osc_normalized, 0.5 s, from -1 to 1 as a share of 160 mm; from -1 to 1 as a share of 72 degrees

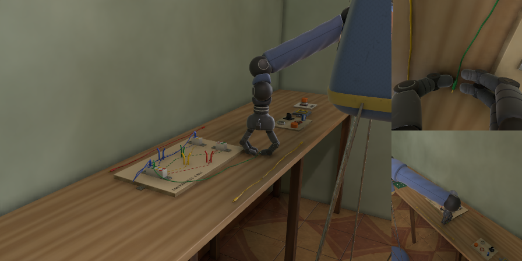R 560 -412 0, 0 1 -100, 97 22 0, 14, tips 0 -19 157, 15 18 158, -15 17 158. Base. Camera -66 1033 604, 52 -80 -31, -84 -54 0

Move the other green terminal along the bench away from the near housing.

[0.002, -0.023, -0.004, 0.000, 0.000, 0.000, 0.97, 0.000, 0.051, -0.005, 0.000, -0.052, 0.004, 0.000, -0.062, -0.004, 0.000, 0.000, 0.000]
